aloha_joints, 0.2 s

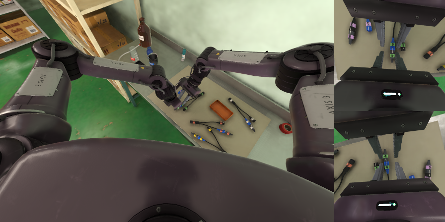R joints 92 14 -121 69 -53 39 18, 497 -26 52, -32 34 -88, 72 69 0, 32. L joints 85 29 -109 106 -48 -22 114, 470 2 51, 29 -29 -91, -71 -70 0, 32. Torso joints 759. Base. Camera 119 9 628, 45 7 -89, 15 -99 0
[1.482, 0.505, -1.897, 1.848, -0.843, -0.381, 1.995, 0.29, 1.612, 0.249, -2.119, 1.213, -0.927, 0.684, 0.310, 0.29, 0.759, 0.000, 0.000, 0.000]

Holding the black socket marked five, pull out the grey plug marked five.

[1.502, 0.602, -1.915, 1.842, -0.766, -0.291, 1.803, 0.29, 1.600, 0.210, -2.094, 1.149, -0.920, 0.674, 0.392, 0.29, 0.760, 0.000, 0.000, 0.000]
